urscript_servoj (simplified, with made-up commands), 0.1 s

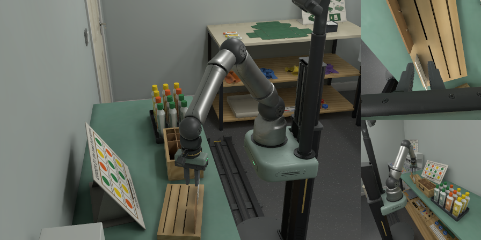R joints -24 32 23 96 -15 56 -12, 442 354 139, 0 0 -100, 90 -43 0, 24. Torso joints 503. Base. Camera 582 1543 1032, -8 -88 -47, -99 11 -4
servoj([-0.4249, 0.5543, 0.4043, 1.6746, -0.2538, 0.9698, -0.2016])
rq_move(199)
set_torso([0.503])
set_base([0.000, 0.000, 0.0000])

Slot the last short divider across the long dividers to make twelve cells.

servoj([-0.4900, 0.6354, 0.4329, 1.5484, -0.2993, 1.0200, -0.2738])
set_base([0.000, 0.000, 0.0001])
